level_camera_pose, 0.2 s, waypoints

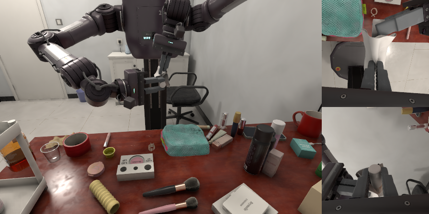R -1 178 530, 87 3 49, -4 100 0, 20. L 5 152 596, -24 97 -2, -97 -24 -8, 3. Base. Camera 428, 0 45 89, 100 1 0
R500544383587503549496600500020 L501538399476597498403476492003 B500500500

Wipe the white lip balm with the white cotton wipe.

R500544383587503549496600500000 L501539395475597498403475492006
